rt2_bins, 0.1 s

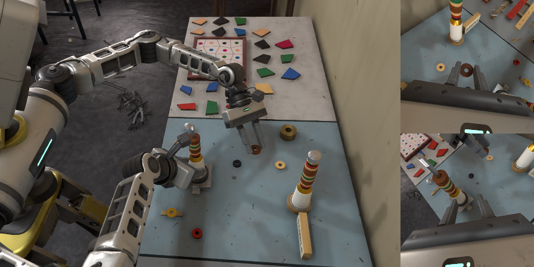R 420 87 151, 38 60 -70, 84 -54 -1, 45. L 578 191 120, 37 -60 -71, -86 -52 -1, 29. Base. Camera 535 -427 848, -12 66 -74, 99 11 -5

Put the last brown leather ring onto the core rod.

0 130 117 120 128 128 128 151 112 131 138 128 128 128 255 128 128 128
